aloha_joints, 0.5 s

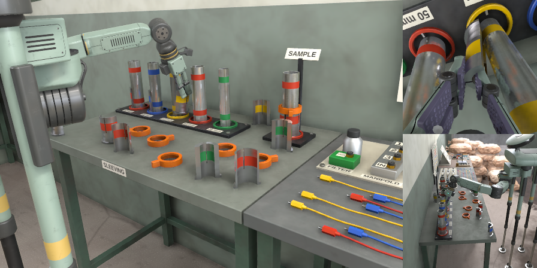R joints -69 99 81 101 94 77 -15, 803 160 107, 40 2 -92, 28 95 14, 12. Torso joints 617. Base. Camera -152 -756 412, 71 62 -34, 65 -76 -5
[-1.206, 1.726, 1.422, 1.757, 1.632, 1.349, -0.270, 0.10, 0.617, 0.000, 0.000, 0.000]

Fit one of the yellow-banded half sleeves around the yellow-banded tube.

[-1.195, 1.754, 1.454, 1.775, 1.683, 1.363, -0.307, 0.00, 0.617, 0.000, 0.000, 0.000]
